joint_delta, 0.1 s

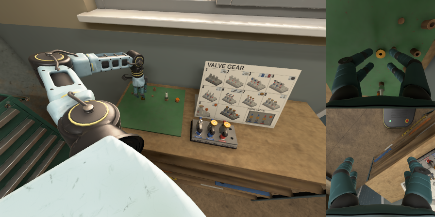R joints -5 135 22 118 -44 80 125, 376 -262 305, 0 0 -100, 0 100 0, 112, tips 19 -66 131, 19 66 131, -19 66 131, -19 -66 131. L joints 78 101 -93 96 -89 75 42, 338 564 61, 0 -1 -100, 68 73 0, 33, tips 19 25 131, 19 -24 131, -19 -24 131, -19 24 131. Torso joints 689. Base. Head 51 50. Camera 100 61 565, 40 50 -77, 78 -63 0

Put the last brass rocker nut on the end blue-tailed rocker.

L498495498499499495502490t500495500i500505500m500504500r500496500 B500500500
